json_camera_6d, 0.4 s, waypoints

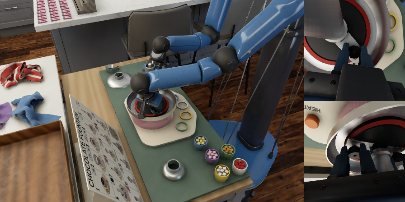R -18 -44 1166, -26 91 31, 77 40 -51, 24. L 18 29 1077, 26 41 87, 87 29 -40, 24. Base. Camera 835, -3 -76 -64
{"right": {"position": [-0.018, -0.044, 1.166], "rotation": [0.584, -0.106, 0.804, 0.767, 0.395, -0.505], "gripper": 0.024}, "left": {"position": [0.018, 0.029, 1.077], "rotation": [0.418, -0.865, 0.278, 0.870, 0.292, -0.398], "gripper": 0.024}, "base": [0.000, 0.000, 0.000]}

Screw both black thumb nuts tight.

{"right": {"position": [-0.020, -0.043, 1.163], "rotation": [0.705, -0.021, 0.709, 0.625, 0.490, -0.608], "gripper": 0.039}, "left": {"position": [0.015, 0.032, 1.074], "rotation": [0.567, -0.799, 0.202, 0.754, 0.404, -0.518], "gripper": 0.039}, "base": [0.000, 0.000, 0.000]}
